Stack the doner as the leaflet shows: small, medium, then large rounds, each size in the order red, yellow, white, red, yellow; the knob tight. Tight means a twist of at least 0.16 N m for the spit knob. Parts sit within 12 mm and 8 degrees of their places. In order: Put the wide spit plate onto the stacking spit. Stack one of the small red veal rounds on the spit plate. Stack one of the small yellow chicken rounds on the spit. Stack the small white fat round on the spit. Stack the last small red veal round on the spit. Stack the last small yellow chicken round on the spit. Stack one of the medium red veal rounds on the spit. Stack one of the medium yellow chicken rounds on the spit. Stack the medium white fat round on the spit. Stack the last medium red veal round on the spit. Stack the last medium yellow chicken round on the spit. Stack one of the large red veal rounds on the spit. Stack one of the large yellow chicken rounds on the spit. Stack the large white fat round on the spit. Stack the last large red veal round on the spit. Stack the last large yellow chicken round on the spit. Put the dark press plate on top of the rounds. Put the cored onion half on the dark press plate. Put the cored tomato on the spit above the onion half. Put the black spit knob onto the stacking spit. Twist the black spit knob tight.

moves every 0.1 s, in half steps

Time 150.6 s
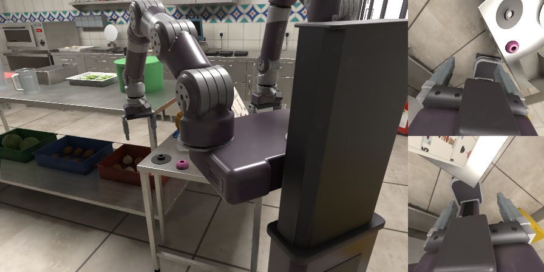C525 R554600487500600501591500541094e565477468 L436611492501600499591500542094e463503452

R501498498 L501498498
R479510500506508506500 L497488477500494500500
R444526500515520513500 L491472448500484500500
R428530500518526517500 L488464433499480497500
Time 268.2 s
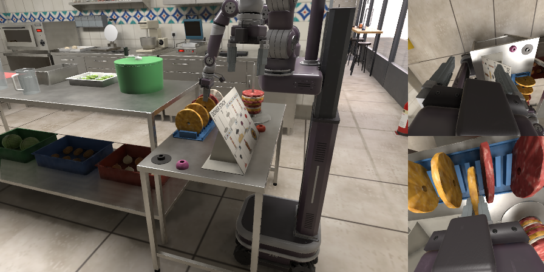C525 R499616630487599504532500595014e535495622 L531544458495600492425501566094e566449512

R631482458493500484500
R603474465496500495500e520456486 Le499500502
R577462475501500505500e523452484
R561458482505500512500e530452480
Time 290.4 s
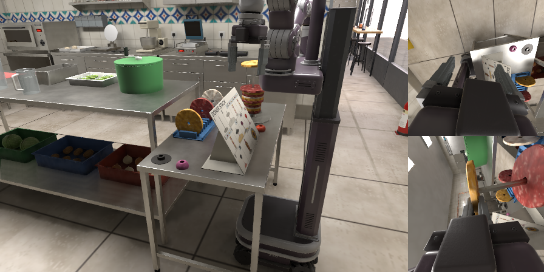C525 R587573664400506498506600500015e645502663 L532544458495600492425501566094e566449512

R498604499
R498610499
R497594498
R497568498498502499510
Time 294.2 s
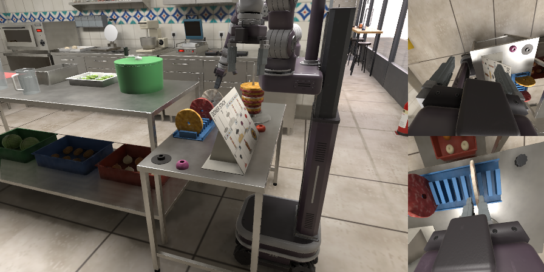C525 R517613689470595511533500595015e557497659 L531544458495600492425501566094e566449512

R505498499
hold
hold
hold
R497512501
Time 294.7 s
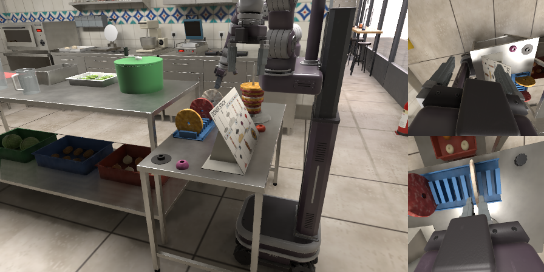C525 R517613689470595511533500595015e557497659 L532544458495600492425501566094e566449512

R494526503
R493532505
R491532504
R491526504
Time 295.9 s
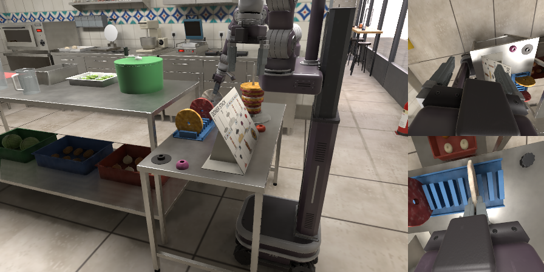C525 R514621690470595510533500595008e554506661 L531544458495600492425501566094e566449512

R505418499
R523388492498500503500e538404478 Le500500500
R546376485493504508500
R565382475479512516500
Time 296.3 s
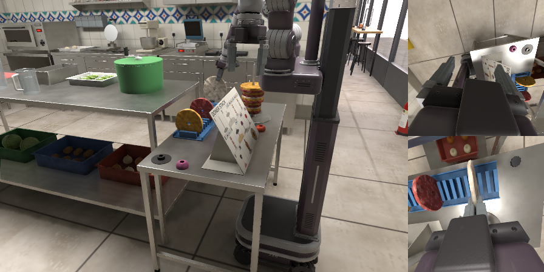C525 R519601689467594509534503594008e562487657 L531544458495600492425501566094e566449512

R574392471465518524500
R578406469457522531500
R579414467455524534500
R577422466455524534500
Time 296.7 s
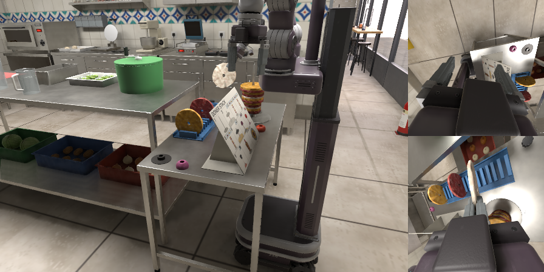C525 R538578681445582488544541580008e582473655 L532544458495600492425501566094e566449512

R577428463457524535500
R577434463457526538500
R577440463457526538500
R580446465459526539500
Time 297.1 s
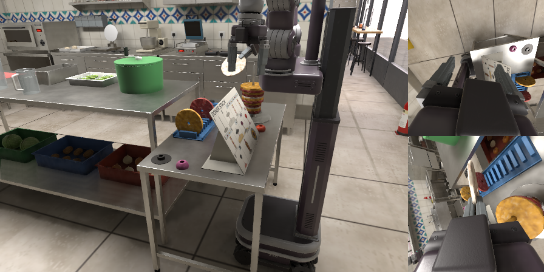C525 R553566674424562479542571557008e600469655 L532544458495600492425501566094e566449512

R581454468462526538500
R584468470461528540500
R588482472461530540500
R587498474462530538500
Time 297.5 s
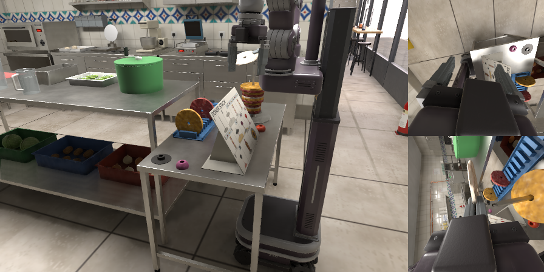C525 R574559667405528486524595522008e620475659 L532544458495600492425501566094e566449512

R583512476466528536500
R567524481471524530500
R545528487479518520500
R520518493490510510500
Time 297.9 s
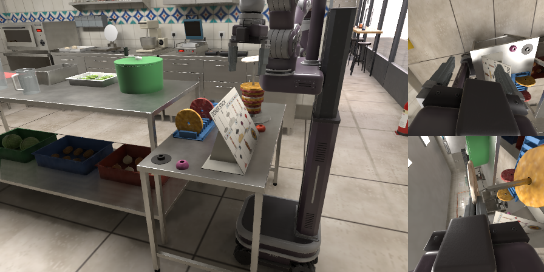C525 R587564664400508498508600501008e641491660 L532544458495600492425501566094e566449512

hold
R497498498499500502500
hold
hold
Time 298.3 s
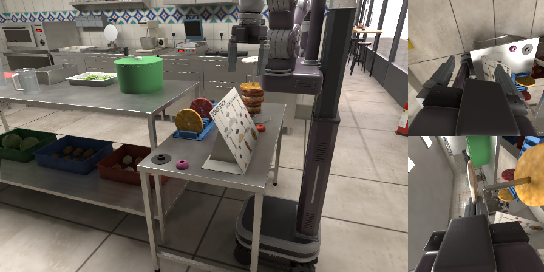C525 R587564664400507499507600500008e643492660 L532544458495600492425501566094e566449512

R497504501
R496512500
R496526500
R498544499
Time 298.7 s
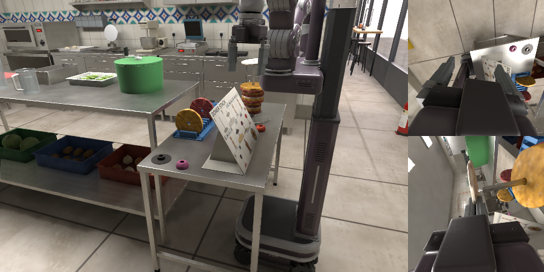C525 R587568664400507499507600500008e643496662 L532544458495600492425501566094e566449512

R498568499
R498586499
R498596499
R498596499
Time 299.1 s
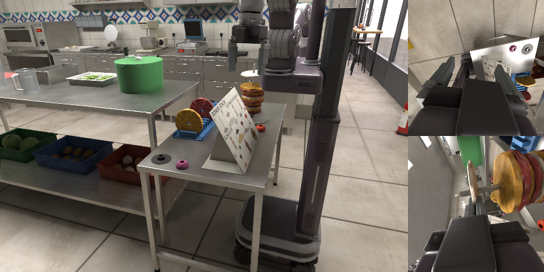C525 R587585664400506498506600500008e647514666 L532544458495600492425501566094e566449512

R497576498
R497550498499500497510
R498526499501500498506
R498510499
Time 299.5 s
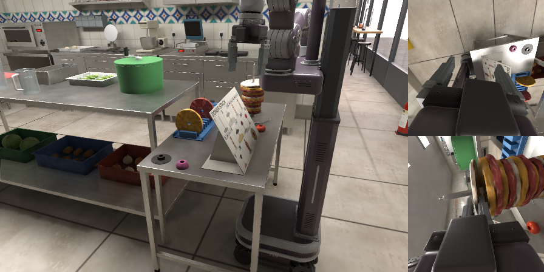C525 R587598664400506498506600500014e648526668 L532544458495600492425501566094e566449512

hold
hold
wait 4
R496498500
hold
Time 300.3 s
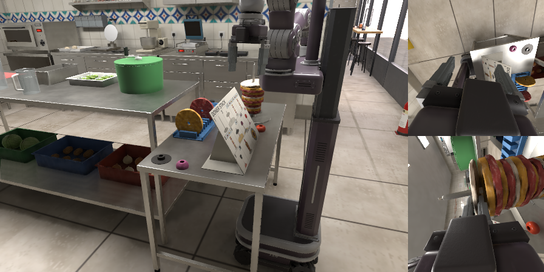C525 R587598664400507499507600500014e647526668 L532544458495600492425501566094e566449512

hold
hold
R526496499
R549490503501500498500
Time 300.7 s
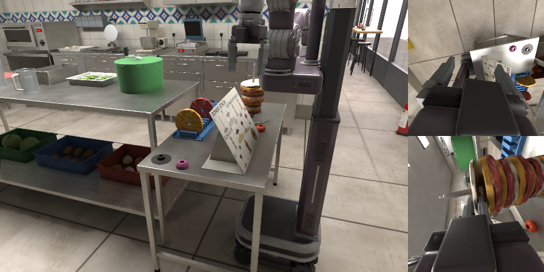C525 R590598664400507499507600501014e649526667 L532544458495600492425501566094e566449512

R534468525510496490500
R497444545521492480500
R450434554528490475500
R411436550531490474503
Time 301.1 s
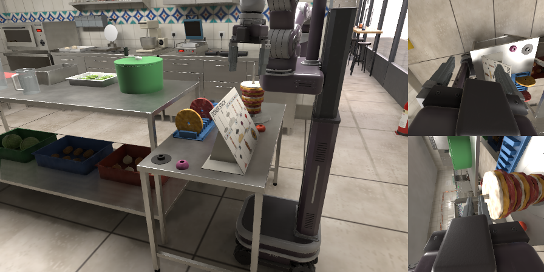C525 R586586673403523495522596518014e642508669 L532544458494600492425501566094e566449512

R391440536532490472500
R384444521535490472500
R381450503536488474500
R379458485536488474500
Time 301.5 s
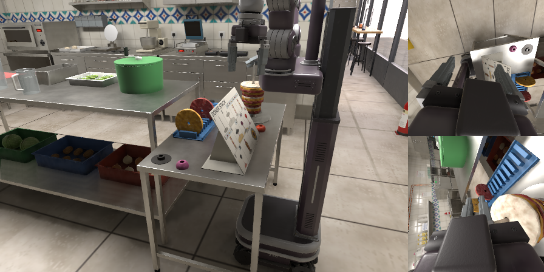C525 R564576677409542495536584540017e614485667 L532544458495600492425501566094e566449512

R379474469537488473500
R383494455538486474503
R391524444539484476500
R404552435536482477500
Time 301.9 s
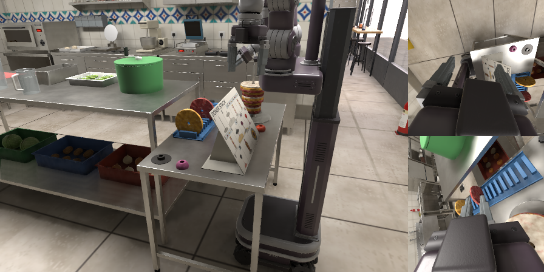C525 R537575669419559501545561565020e590474653 L532544458495600492425501566094e566449512

R416574430536480477500e406536450 Le501500498
R427586430535480479500
R437594429535482479500
R444598428535482479500
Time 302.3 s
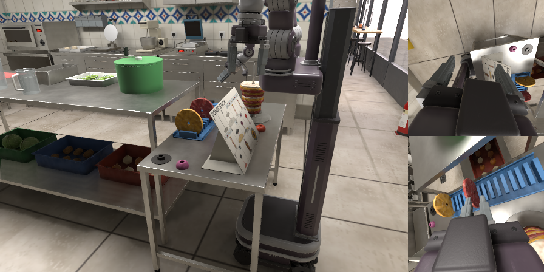C525 R520593654429570507542534584020e569485643 L532544458495600492425501566094e566449512

R449600429537484480500
R455598430536484482500
R467580442530486485500
R478556457522490490500
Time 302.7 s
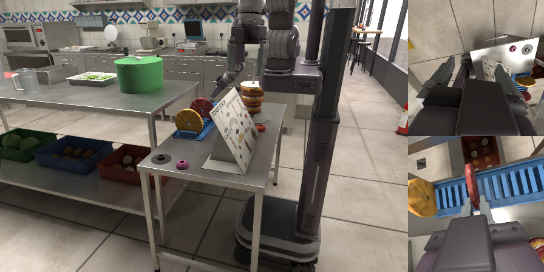C525 R508614639438576519534504594020e552501627 L531544458495600492425501566094e566449512

R492530477513496494500
R502512492
R503502499
hold
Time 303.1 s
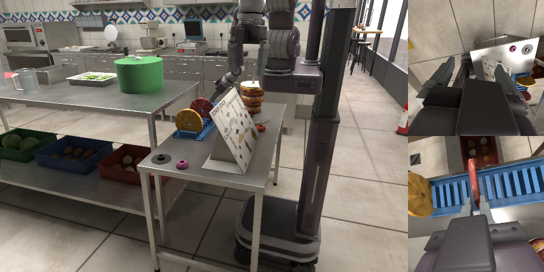C525 R507617637439576521533500594020e549504623 L532544458495600492425501566094e566449512

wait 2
R503498502
hold
R503500502
hold
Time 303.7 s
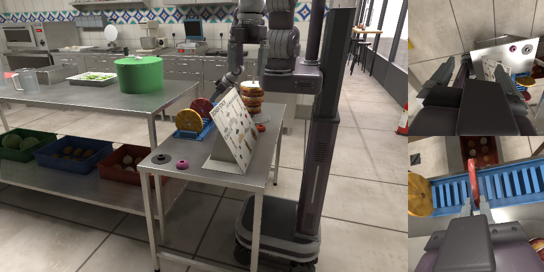C525 R508617637439577521533500594020e549504623 L532544458495600492425501566094e566449512

hold
hold
R491508504
R481518505
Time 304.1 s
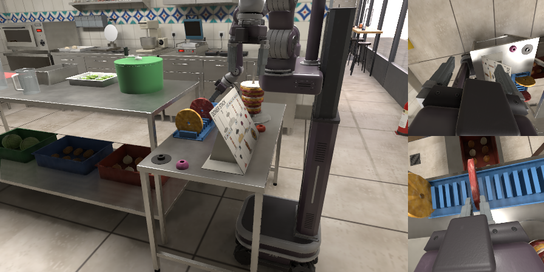C525 R506618637439576521533500594020e549505623 L532544458495600492425501566094e566449512

R477524508
R477526508
R483522506
R488514505
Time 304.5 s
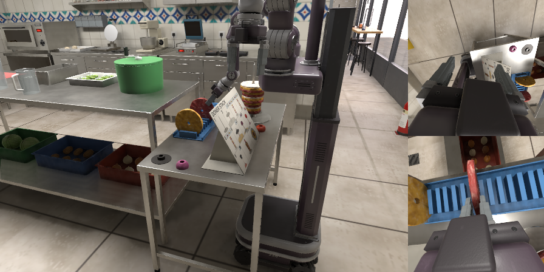C525 R501624639439577521533500594020e546511624 L531544458495600492425501566094e566449512

R494508503
R499504502500500500480
hold
hold
hold
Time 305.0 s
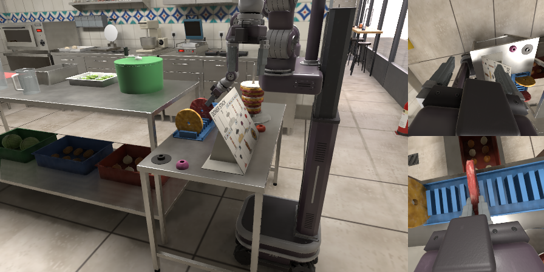C525 R501625639439577521533500594015e545513624 L531544458495600492425501566094e566449512

R502492501
R502460501
R502422501501500503500
R517394498500500507500
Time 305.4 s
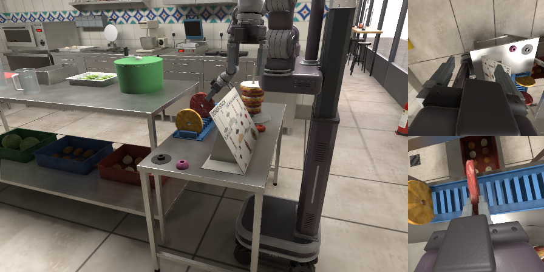C525 R501614639439577521533500595015e548504624 L531544458495600492425501566094e566449512

R533382498495500513500
R550382513484506520500
R564394530470510524500
R572402539462512526500
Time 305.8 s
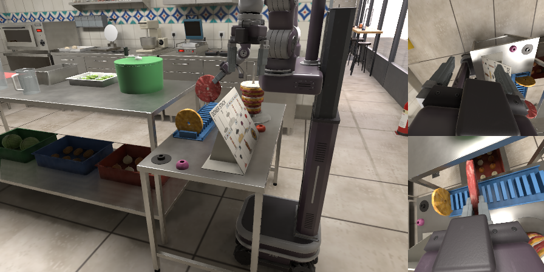C525 R514590642429570511535521591015e564484628 L532544458495600492425501566094e566449512

R576410544458514529500
R580416542457516531500
R583418541455518530500
R587420541452518530500
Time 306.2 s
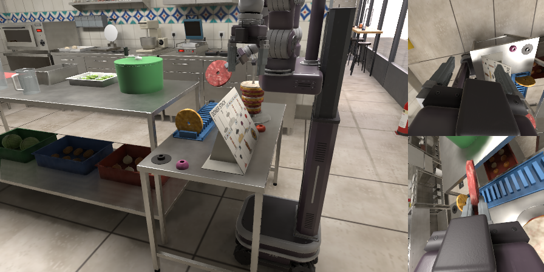C525 R530574650418557500536552577015e584473640 L532544458495600492425501566094e566449512

R593426540452518530500
R602436539452518530500
R611448536451518532500
R616464530449518533500
